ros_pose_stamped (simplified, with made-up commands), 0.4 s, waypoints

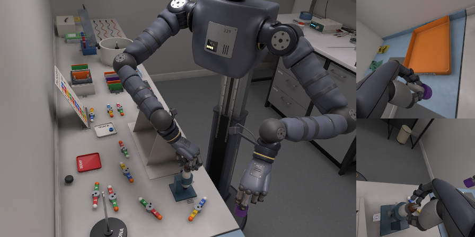R 407 87 144, 0 0 -100, -38 92 0, 31, tips 15 23 124, 24 70 126, 6 70 125, -10 40 66, -21 39 59. L 504 349 237, 0 0 -100, -99 -17 0, 10, tips 15 -33 124, 23 -58 126, 6 -58 125, -10 -42 56, -22 -42 51. Base. Camera 1081 496 902, -68 -47 -57, -60 80 6
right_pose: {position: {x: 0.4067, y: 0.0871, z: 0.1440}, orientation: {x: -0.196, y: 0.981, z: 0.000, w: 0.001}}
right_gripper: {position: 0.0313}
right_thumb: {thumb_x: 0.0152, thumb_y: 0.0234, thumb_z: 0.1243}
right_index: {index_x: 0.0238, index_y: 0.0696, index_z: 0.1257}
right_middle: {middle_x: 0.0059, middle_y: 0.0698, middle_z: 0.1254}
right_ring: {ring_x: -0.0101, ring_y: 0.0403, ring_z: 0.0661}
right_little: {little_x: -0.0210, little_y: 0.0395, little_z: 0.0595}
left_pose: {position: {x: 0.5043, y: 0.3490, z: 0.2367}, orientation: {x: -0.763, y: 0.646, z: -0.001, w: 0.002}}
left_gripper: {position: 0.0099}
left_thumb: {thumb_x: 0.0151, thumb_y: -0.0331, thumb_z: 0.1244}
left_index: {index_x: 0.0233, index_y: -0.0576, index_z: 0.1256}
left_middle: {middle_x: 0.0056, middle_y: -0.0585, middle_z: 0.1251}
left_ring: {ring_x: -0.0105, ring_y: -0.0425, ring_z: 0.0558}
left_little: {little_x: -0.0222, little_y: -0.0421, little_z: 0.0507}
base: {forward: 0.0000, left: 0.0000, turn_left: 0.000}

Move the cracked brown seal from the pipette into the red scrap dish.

right_pose: {position: {x: 0.4067, y: 0.0869, z: 0.1443}, orientation: {x: -0.196, y: 0.981, z: 0.000, w: 0.001}}
right_gripper: {position: 0.0210}
right_thumb: {thumb_x: 0.0152, thumb_y: 0.0279, thumb_z: 0.1243}
right_index: {index_x: 0.0238, index_y: 0.0632, index_z: 0.1257}
right_middle: {middle_x: 0.0059, middle_y: 0.0653, middle_z: 0.1254}
right_ring: {ring_x: -0.0102, ring_y: 0.0406, ring_z: 0.0661}
right_little: {little_x: -0.0206, little_y: 0.0394, little_z: 0.0594}
left_pose: {position: {x: 0.5043, y: 0.3491, z: 0.2367}, orientation: {x: -0.763, y: 0.646, z: -0.001, w: 0.002}}
left_gripper: {position: 0.0000}
left_thumb: {thumb_x: 0.0141, thumb_y: -0.0461, thumb_z: 0.1204}
left_index: {index_x: 0.0224, index_y: -0.0496, index_z: 0.1226}
left_middle: {middle_x: 0.0056, middle_y: -0.0525, middle_z: 0.1231}
left_ring: {ring_x: -0.0107, ring_y: -0.0427, ring_z: 0.0556}
left_little: {little_x: -0.0218, little_y: -0.0421, little_z: 0.0506}
base: {forward: -0.0002, left: 0.0000, turn_left: 0.000}
